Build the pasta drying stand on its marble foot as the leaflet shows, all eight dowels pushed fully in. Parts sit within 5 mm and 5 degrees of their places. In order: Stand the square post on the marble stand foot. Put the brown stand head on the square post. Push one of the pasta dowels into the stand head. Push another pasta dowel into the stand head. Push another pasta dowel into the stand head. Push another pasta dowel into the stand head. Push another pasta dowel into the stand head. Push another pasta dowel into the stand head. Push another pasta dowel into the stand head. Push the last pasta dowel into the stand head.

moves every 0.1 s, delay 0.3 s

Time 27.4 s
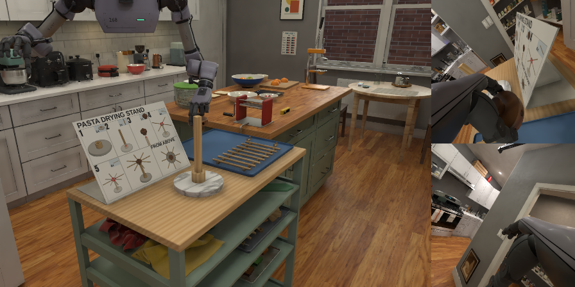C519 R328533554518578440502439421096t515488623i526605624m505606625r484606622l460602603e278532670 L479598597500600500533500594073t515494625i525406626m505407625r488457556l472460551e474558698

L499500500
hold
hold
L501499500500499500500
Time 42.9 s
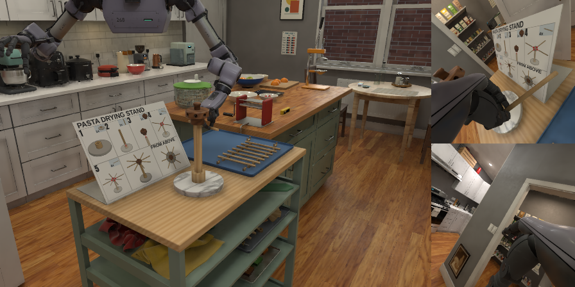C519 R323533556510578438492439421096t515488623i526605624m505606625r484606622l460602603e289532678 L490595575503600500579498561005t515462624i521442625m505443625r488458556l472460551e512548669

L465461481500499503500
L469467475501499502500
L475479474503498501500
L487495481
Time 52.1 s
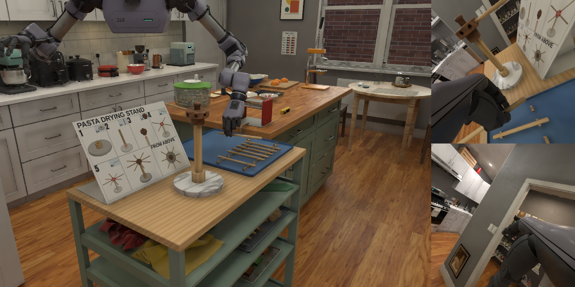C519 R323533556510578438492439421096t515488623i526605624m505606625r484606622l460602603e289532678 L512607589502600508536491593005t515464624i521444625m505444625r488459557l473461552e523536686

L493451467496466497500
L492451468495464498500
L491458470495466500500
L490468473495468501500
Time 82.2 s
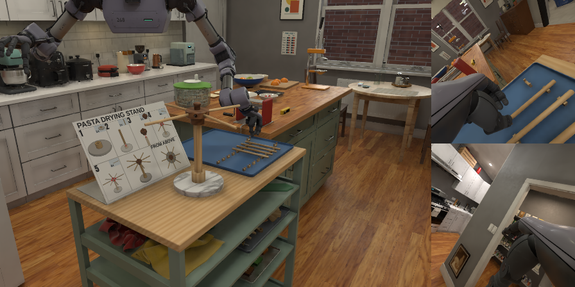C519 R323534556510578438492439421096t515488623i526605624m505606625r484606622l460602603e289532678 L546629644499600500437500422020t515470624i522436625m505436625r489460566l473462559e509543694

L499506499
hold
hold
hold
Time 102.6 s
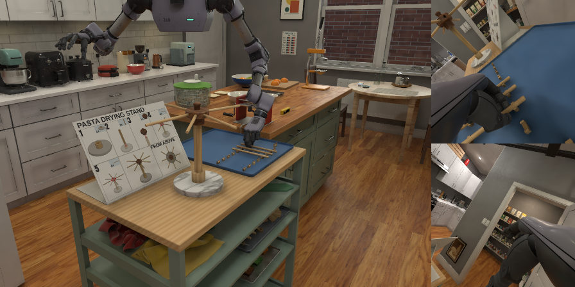C519 R349533624497578438476439425096t515488623i526605624m505606625r484606622l460602603e341532750 L540640638500600500560500580009t515466624i521442626m505442625r489459566l473463559e556545722

Lt501488496i500506497m500504497r500500498l500499498
Lt502482493i499509496m500506495r500500497l500500497
L500493500t502483494m500507496
L500481500i499510496m500508496r500500497l500500498
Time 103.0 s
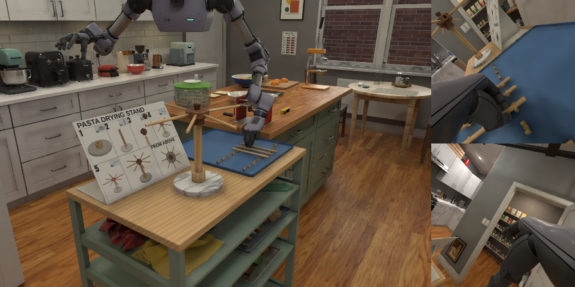C519 R349533624497578438476439425096t515488623i526605624m505606625r484606622l460602603e341532750 L539640637500600500560500580007t515465625i521444626m505444626r489459566l473463559e556545722

L500470497m500508497r500500497l500500498
L498464492500499501500l500500498
L497463477501498501500r500500497l500500498
L499466460501496501500
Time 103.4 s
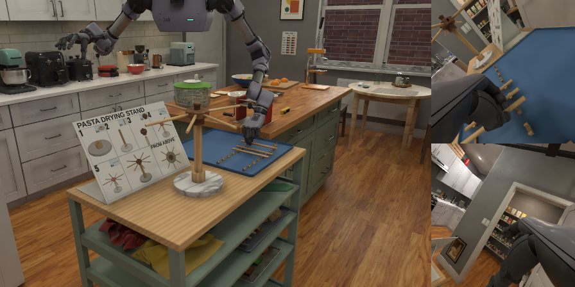C519 R349533624497578438476439425096t515488623i526605624m505606625r484606622l460602603e341532750 L540634637500600500560500580004t515464624i521444625m505444625r489459562l473462556e558543724

L499468447501494501500r500499497l500499498
L499470444501492501500
L500473444500491500500
L501473443500491500500r500499499l500499499
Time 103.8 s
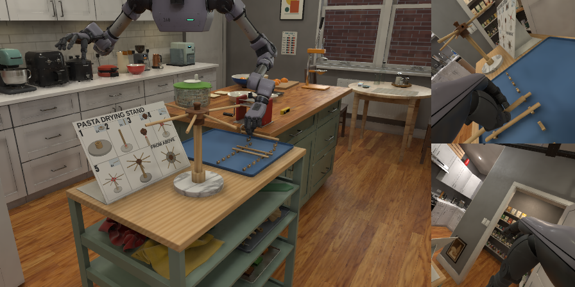C519 R349533624497578438476439425096t515488623i526605624m505606625r484606622l460602603e341532750 L539619625499600501557500582004t515464624i521444625m505445625r488459559l473462554e565539720

L500473442500490500500
L499473443500490500500
L497472443499490500500r500499499l500499499
L495471445499491500500
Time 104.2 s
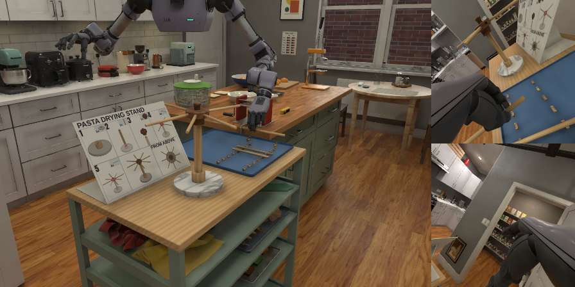C519 R349533624497578438476439425096t515488623i526605624m505606625r484606622l460602603e341532750 L539607600498600502545499589004t515464624i521444625m505445625r488458557l473461552e562544703

L491470448499492500500
L487468448499492500500
L482467451499492499500
L476466453498493499500
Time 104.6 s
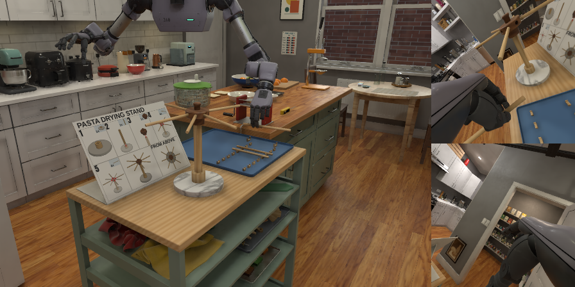C519 R349533624497578438476439425096t515488623i526605624m505606625r484606622l460602603e341532750 L538594576497600501532500595004t515464624i521444625m505445625r488457556l472460551e552549682

L470467456499494499500
L465468459499494498500
L461473464500494498500
L460482470501495498500
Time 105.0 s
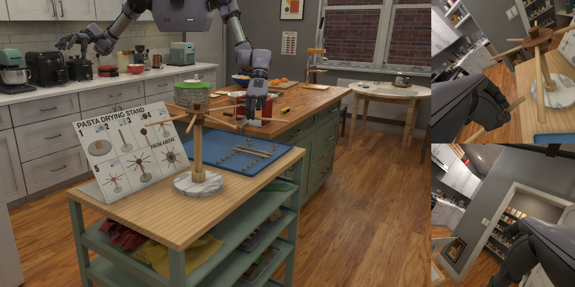C519 R349533624497578438476439425096t515488623i526605624m505606625r484606622l460602603e341532750 L529580555497600499521502598004t515464624i521444625m505445625r488457556l472460551e536547661

L466493479501497498500
L478506490500498498500
L489511498
L495507500
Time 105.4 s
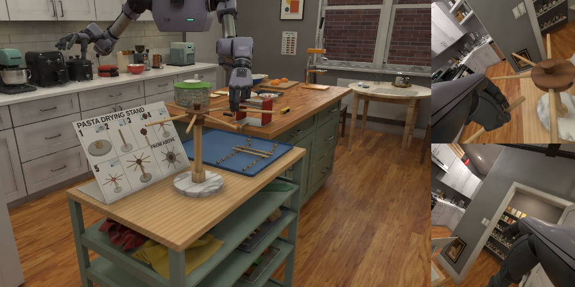C519 R349533624497578438476439425096t515488623i526605624m505606625r484606622l460602603e341533750 L513570540499600500513500599004t515464624i521444625m505445625r488457556l472460551e516540644

L498503500
hold
hold
hold
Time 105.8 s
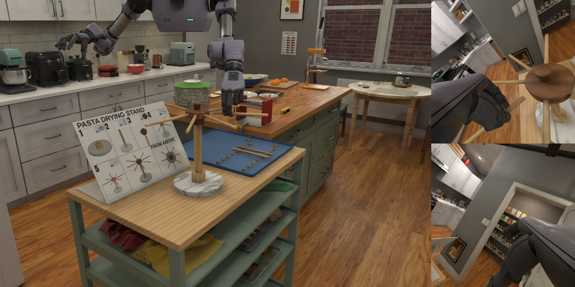C519 R349533624497578438476439425096t515488623i526605624m505606625r484606622l460602603e341532750 L508573538500600500512500599004t515464624i521444625m505445625r488457556l472460551e510539642

L497499500500501499500
L493499501500501498500
L492499501
L493500501500500499500
L494500500
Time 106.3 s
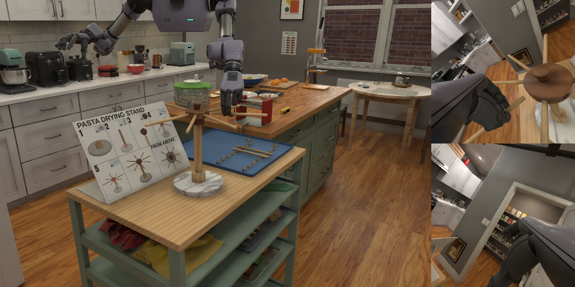C519 R349533624497578438476439425096t515488623i526605624m505606625r484606622l460602603e341532750 L507573539501600500513500599004t515464624i521444625m505445625r488457556l472460551e509539642

L494500500
L495500501
L495500501
hold
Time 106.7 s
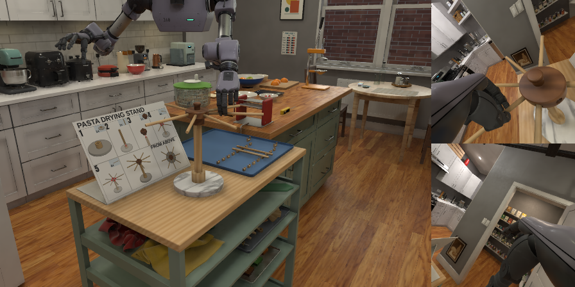C519 R349533624497578438476439425096t515488623i526605624m505606625r484606622l460602603e341532750 L504573539502600500513500599004t515464624i521444625m505445625r488457556l472460551e507539642

hold
L500500500
hold
hold
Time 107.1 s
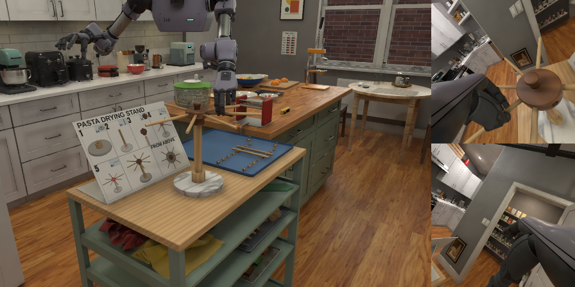C519 R349533624497578438476439425096t515488623i526605624m505606625r484606622l460602603e341532750 L503573539502600500513500599004t515464624i521444625m505445625r488457556l472460551e505539642

L495500500
L490499500
L488499501
L489500501500501499500
L490500501
L492500500
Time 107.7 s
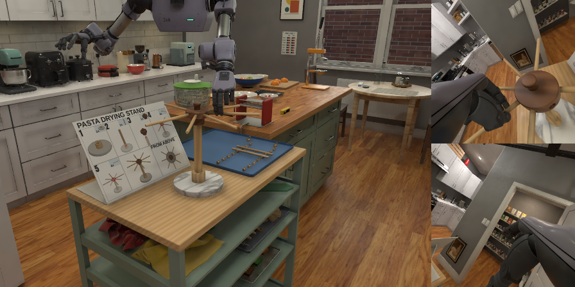C519 R349533624497578438476439425096t515488623i526605624m505606625r484606622l460602603e341532750 L501573539502600500513500599004t515464624i521444625m505445625r488457556l472460551e504539642

L496500500
L500500500
L503500500
L504500500
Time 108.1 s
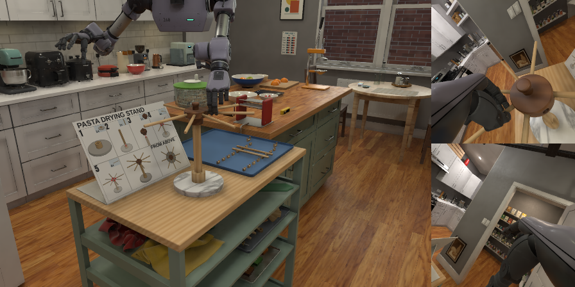C519 R349533624497578438476439425096t515488623i526605624m505606625r484606622l460602603e341532750 L497573539503600500514500599004t515464624i521444625m505445625r488457556l472460551e501539643

hold
L501500500
hold
hold
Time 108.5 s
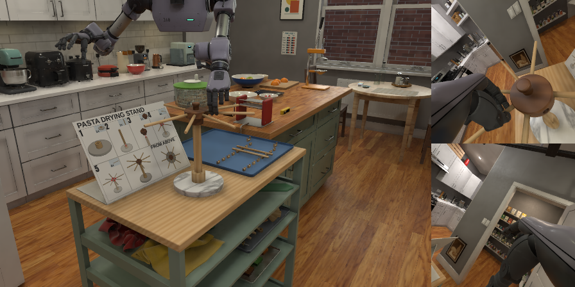C519 R349533624497578438476439425096t515488623i526605624m505606625r484606622l460602603e341532750 L497573539503600500514500599004t515464624i521444625m505445625r488457556l472460551e501539643

hold
Lt501487496i499507498m500506497
L499500500t500495499i500503499m500502499
Lt500501500i500499500m500499500
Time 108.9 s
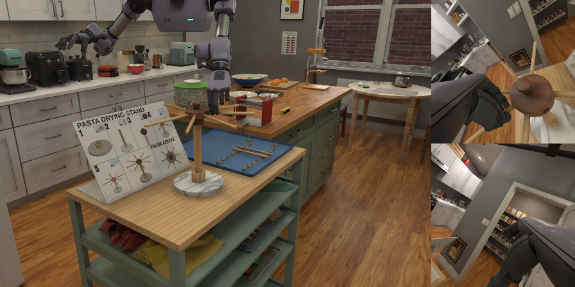C519 R349533624497578438476439425096t515488623i526605624m505606625r484606622l460602603e341532750 L497573539503600500514500599004t515464624i521444625m505445625r488457556l472460551e501539643

L498500500
Li500499500m500499500
L499497500t500500499i500499500m500499500
L500486500t500502500i500497500m500497500
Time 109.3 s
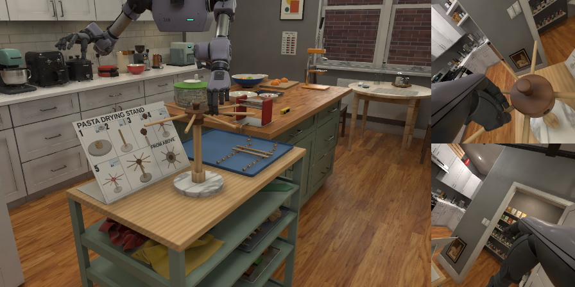C519 R349533624497578438476439425096t515488623i526605624m505606625r484606622l460602603e341532750 L497573539503600500514500599007t515465624i521443625m505444625r488457556l472460551e501539643

L503476502t500506500i501493500m500493500r500501502l500501502
L515473508499502501500t500505501r500501505l500501504
L528478517499505502500r500501505l500501504
L542493526500508502500i500499500r500501505l500501505
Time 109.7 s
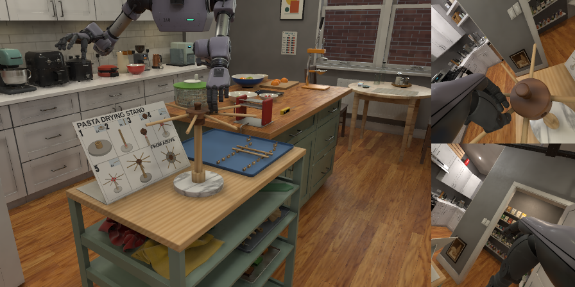C519 R349533624497578438476439425096t515488623i526605624m505606625r484606622l460602603e341532750 L497569539503600500514500599011t515467624i522441625m505441625r488457556l472460551e501538642

L549510531500510502500r500501505l500501504
L551523533501509501500r500501504l500501504
L549529532501509500500r500501503
L544534533501509500500r500501502
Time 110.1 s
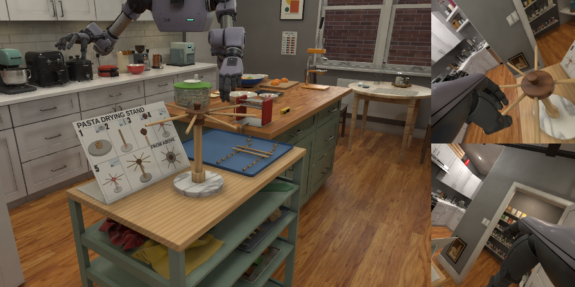C519 R349533624497578438476439425096t515488623i526605624m505606625r484606622l460602603e340532750 L510563548501600498522502597020t515471625i522435626m505436625r488458562l473462557e512542646

L539538535502508501500
L533541539502508501500
L527541541502508501500
L522543545502508501500
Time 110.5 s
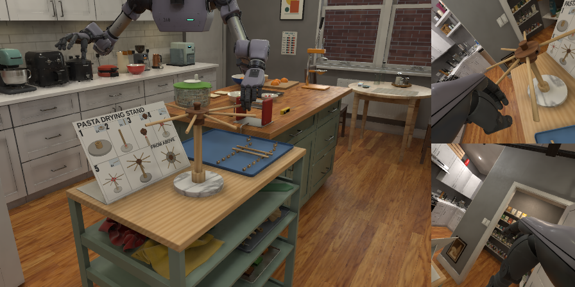C519 R349533624497578438476439424096t515488623i526605624m505606625r484606622l460602603e340532750 L530576562501600499535500594020t515471625i522436626m505436625r489460566l473462560e538547661

L518542545501508501500
L515542547501508501500
L513541547500508501500
L513541547500507501500
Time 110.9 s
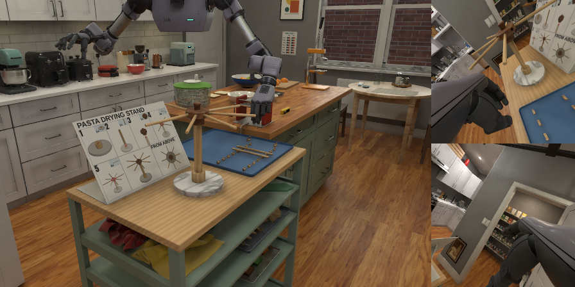C519 R349533624497578438476439424096t515488623i526605624m505606625r484606622l460602603e340532750 L541594581500600502546498589020t515471625i522436626m505436625r489460566l473462560e555546679

L513542548500506501500
L511542545499505500500
L510544543498504500500
L508543530499503500500
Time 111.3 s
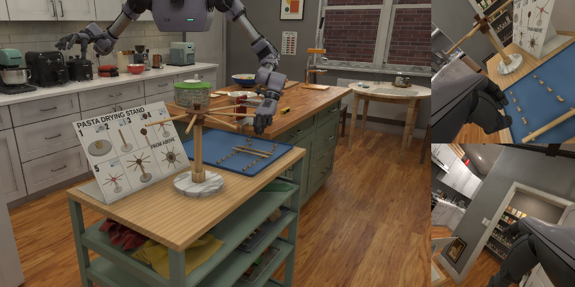C519 R349533624497578438476439424096t515488623i526605624m505606625r484606622l460602603e340532750 L547612601499600502556499583020t515471625i522436626m505436625r489460566l473462560e565542696

L506541516
L502532505
L500523501
L500514500500500499500
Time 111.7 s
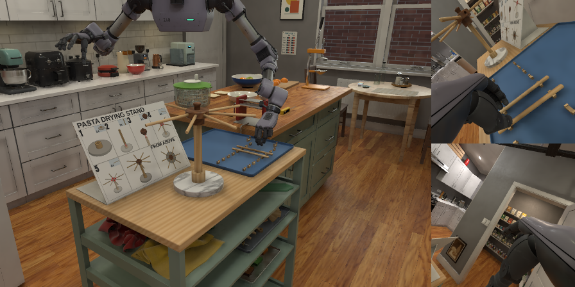C519 R349534624497578438476439425096t515488623i526605624m505606625r484606622l460602603e341532750 L551631617499600500561500580020t515471625i522436626m505436625r489460566l473462560e564542705

L500507500
hold
hold
hold
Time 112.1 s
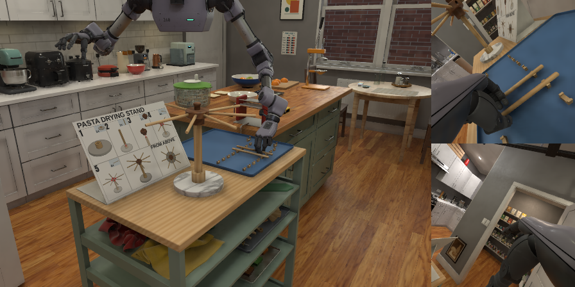C519 R349533624497578438476439425096t515488623i526605624m505606625r484606622l460602603e341532750 L551640617500600500561500580020t515471625i522436626m505436625r489460566l473462560e558547703

hold
Lt500495500i500504500m500504500
Lt500493500i499506500m500505500
Lm500505500
Lt500494500i499506500m500505500
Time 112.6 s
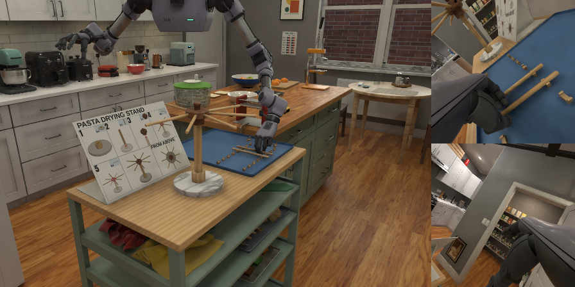C519 R349533624497578438476439425096t515488623i526605624m505606625r484606622l460602603e341532750 L551640617500600500561500580020t515471625i522436626m505436625r489460566l473462560e558547702

Lt500494500i499506500m500505500
Lt500499500i500501500m500506500
Lt501493498i500503499m500502499
Lt502486495i500506497m500504497r500500497l500500498
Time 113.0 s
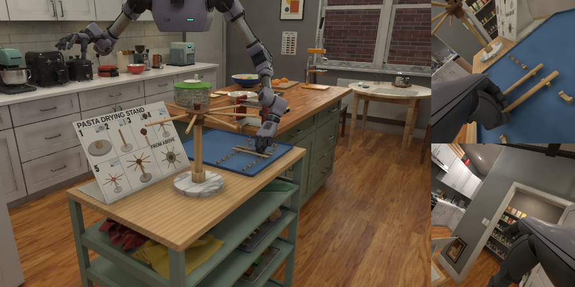C519 R349533624497578438476439425096t515488623i526605624m505606625r484606622l460602603e341532750 L551640617500600500561500580008t515465625i521441626m505441626r489460566l473462560e558547702

Lt503480492i499509496m500506495
Li499510496m500508495r500500497l500500497
L500494499t502482493m500508496r500500497
L500483499r500500497l500500498
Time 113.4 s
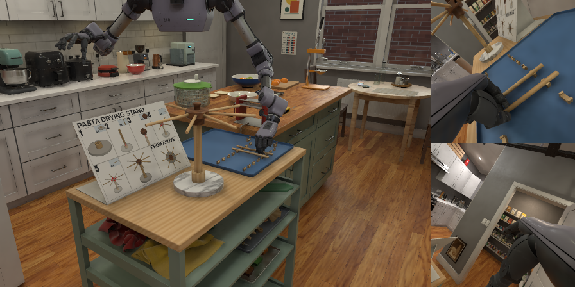C519 R349533624497578438476439425096t515488623i526605624m505606625r484606622l460602603e341532750 L551640617500600500561500580006t515464625i521443626m505443626r489460566l473462559e558547702

L499473499r500500497l500500498
L495467499500502501500
L486464494500506501500r500499497l500500498
L475462487501512501500
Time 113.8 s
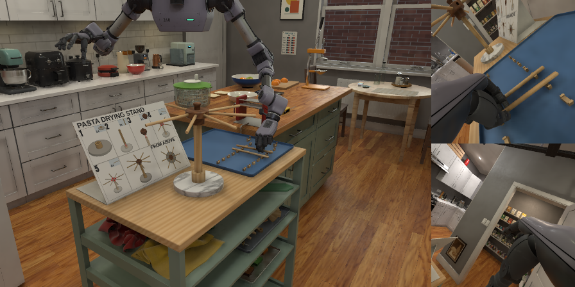C519 R349533624497578438476439425096t515488623i526605624m505606625r484606622l460602603e341532750 L551636617500600500561500580005t515462624i521443626m505443625r489460561l473462556e560546704

L465461481501517502500r500499498l500499498
L460462479500518503500
L458465480499518504500r500499499l500499498
L457467480498518504500
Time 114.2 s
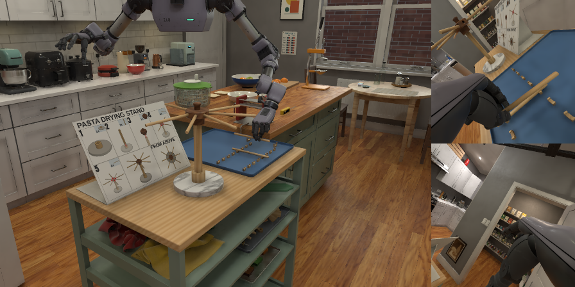C519 R349534624497578438476439425096t515488623i526605624m505606625r484606622l460602603e341532750 L545621615499600501568500574005t515462624i521443626m505443625r488459558l473462554e566541705

L457466478498519504500
L457466479498519504500r500499499l500499499
L458465477497518504500
L461466475497517504500
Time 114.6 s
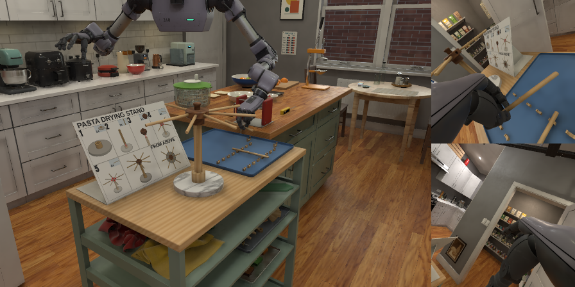C519 R349533624497578438476439425096t515488623i526605624m505606625r484606622l460602603e341532750 L527605606495600500585504553005t515462624i521443626m505443625r488458557l473461552e562545695

L464465472498516505500
L465463468499516505500
L468465466499515505500
L468466466499515505500
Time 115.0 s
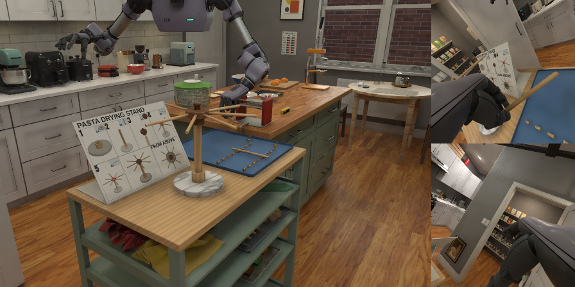C519 R349533624497578438476439425096t515488623i526605624m505606625r484606622l460602603e341532750 L509591596489599498595511528005t515462624i521443626m505443625r488457556l472460551e549550681

L469471465499515505500
L472480465499514503500
L479492471500511502500
L488504481500506501500
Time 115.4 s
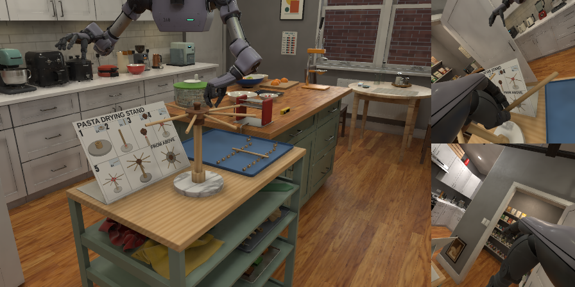C519 R349533624497578438476439425096t515488623i526605624m505606625r484606622l460602603e341533750 L494575581481598499598519504005t515462624i521443626m505443625r488457556l472460551e533547658

L496510491500502500500
L499508496
L500503497
hold
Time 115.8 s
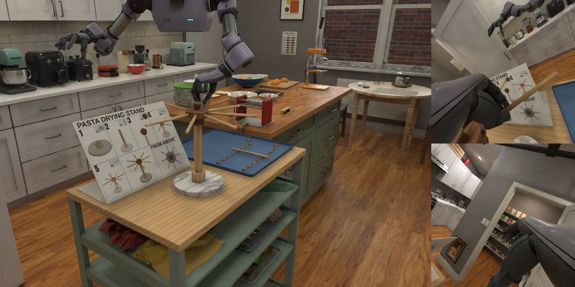C519 R349533624497578438476439425096t515488623i526605624m505606625r484606622l460602603e341532750 L485571569477597502597523488005t515462624i521443626m505443625r488457556l472460551e519538642

hold
hold
L501500496501499500500
L501500492502499500500
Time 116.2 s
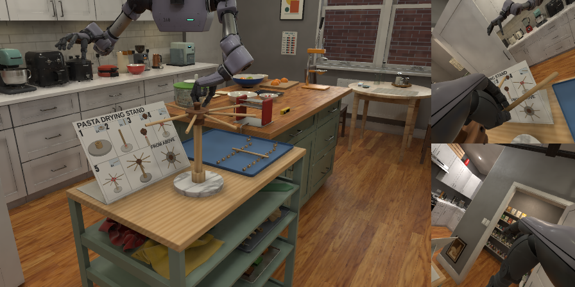C519 R349533624497578438476439425096t515488623i526605624m505606625r484606622l460602603e341532750 L485573568478597502597522488005t515462624i521443626m505443625r488457556l472460551e518537640

L500499491
L499500492
L499500493
L499499494
L500500496
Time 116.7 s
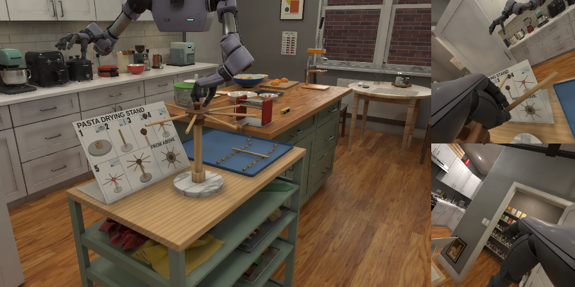C519 R349533624497578438476439425096t515488623i526605624m505606625r484606622l460602603e341532750 L485573566477597504597523489005t515462624i521443626m505443625r488457556l472460551e517534638

L500500498
hold
hold
hold
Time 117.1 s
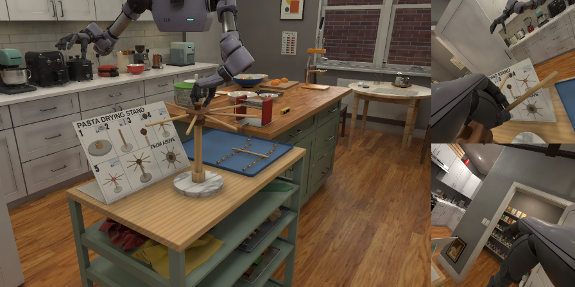C519 R349533624497578438476439425096t515488623i526605624m505606625r484606622l460602603e341532750 L485573563478597504597523489005t515462624i521443626m505443625r488457556l472460551e516531635

L500500495
L500499490501500500500
L500498487
L500499488501501500500
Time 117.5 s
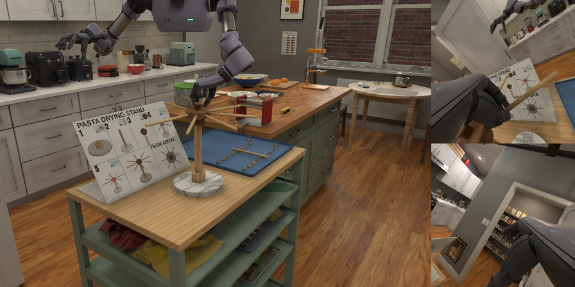C519 R349533624497578438476439425096t515488623i526605624m505606625r484606622l460602603e341532750 L485573563478597504597523489005t515462624i521443626m505443625r488457556l472460551e516531635

L500499490
L500499492500500499500
hold
hold
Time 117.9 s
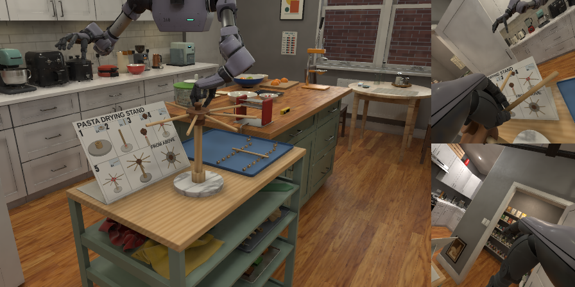C519 R349533624497578438476439425096t515488623i526605624m505606625r484606622l460602603e341532750 L485573558477597505597523489005t515462624i521443626m505443625r488457556l472460551e514523629

L501500501
L501499503
hold
hold
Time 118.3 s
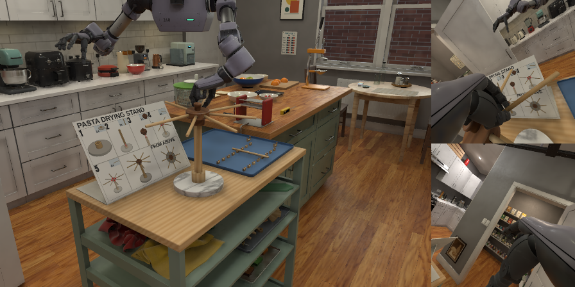C519 R349533624497578438476439425096t515488623i526605624m505606625r484606622l460602603e341532750 L485573557478597505597522489005t514462624i521443626m505443625r488457556l472460551e513519626

hold
hold
hold
L499500499t501491497i500506498m500504498
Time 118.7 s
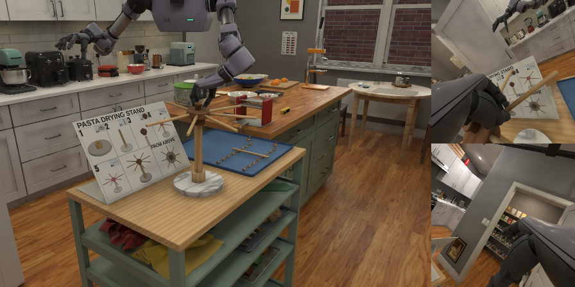C519 R349533624497578438476439425096t515488623i526605624m505606625r484606622l460602603e341532750 L485572557478597505597522489005t514462624i521443626m505443625r488457556l472460551e513521628

Lt499500500i500501500m500501500
L500500498t500501500i500499500m500499500
hold
L500499499t500500499i500499500m500499500
L500497500t500501500i500499500m500499500
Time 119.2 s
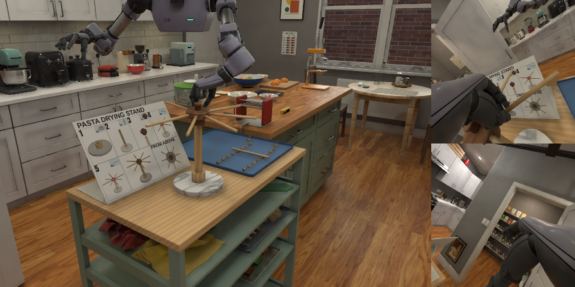C519 R349533624497578438476439425096t515488623i526605624m505606625r484606622l460602603e341532750 L485572557478597505597522489007t514464625i521442626m505442625r488457556l472460551e513521627

L500487500t500505500i501495500m500495500
L502478501500499500500t501507500i501494500m500494500r500502505l500501504
L510475507500497500500t501505500i500496500m500496500r500503506l501502505
L519479517499494499500r500503507l500502507
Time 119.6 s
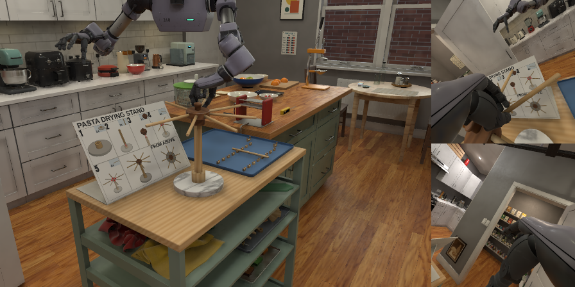C519 R349533624497578438476439425096t515488623i526605624m505606625r484606622l460602603e341532750 L485571557478597505597522489010t514465624i522441626m505441625r488457556l472460551e513520627

L528494530499490497500r500501505
L533510541498488496500r500500504l500500503
L533522547498487495500
L529526547498487495500l500500501
